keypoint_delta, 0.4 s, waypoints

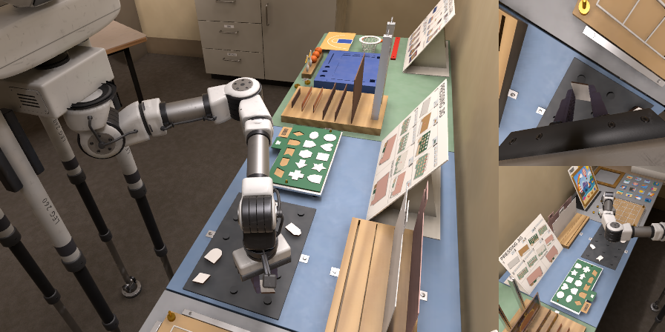R -21 726 479, 1 100 0, -92 1 -38, 27. Base. Camera 786, -5 63 78, 100 8 0

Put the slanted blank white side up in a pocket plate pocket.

R520489637476500485523500515 B500500500
